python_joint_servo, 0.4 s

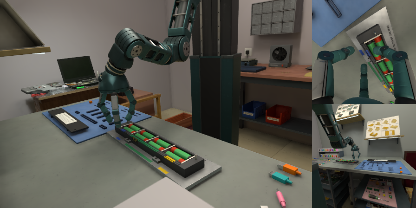R joints -6 23 83 -40 -96 -108, 524 -24 919, 0 0 -100, -28 96 0, 50, tips 0 -34 153, 28 16 153, -28 16 152. Torso joints 778. Base. Camera 943 507 1161, -72 -63 -29, -64 77 -8
arm.servo_j([-0.103, 0.399, 1.453, -0.690, -1.672, -1.883])
arm.gripper.move(0.050)
arm.move_thumb(0.000, -0.034, 0.153)
arm.move_index(0.028, 0.016, 0.153)
arm.move_middle(-0.028, 0.016, 0.152)
torso.move(0.778)
base.move(0.000, 0.000, 0.000)

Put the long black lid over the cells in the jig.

arm.servo_j([0.124, 0.439, 1.437, -0.630, -1.553, -2.076])
arm.gripper.move(0.103)
arm.move_thumb(0.000, -0.061, 0.153)
arm.move_index(0.053, 0.031, 0.153)
arm.move_middle(-0.053, 0.030, 0.153)
